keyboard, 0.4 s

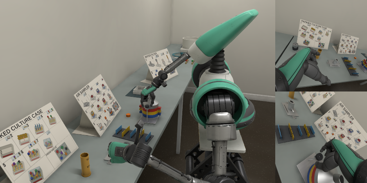R 57 696 1537, 0 100 2, -98 1 -20, 24, tips 15 20 124, 15 74 126, 7 44 73, -10 40 63, -22 40 57. L -64 586 878, 16 57 81, 98 1 -19, 68, tips 15 9 124, 15 -103 125, 6 -44 74, -10 -40 66, -21 -39 60. Base. Camera 828, 0 36 93, 100 1 0

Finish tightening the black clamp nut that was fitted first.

R> d1 w1 q12 x1 middle 0 0 1 ring 0 0 3 little 1 -1 2 L> x1
